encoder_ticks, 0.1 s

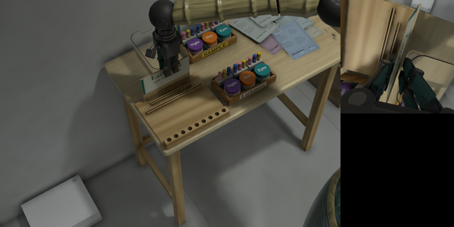R joints 108 -1 67 68 -63 -77 -38, 816 226 118, 0 0 -100, 98 18 0, 19. Torso joints 441. Camera -190 521 1324, 56 -16 -81, -35 -93 -6
3281,2033,2816,2817,1326,1169,1615,19,441

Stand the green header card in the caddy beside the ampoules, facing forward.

3282,2034,2816,2817,1326,1169,1615,0,441
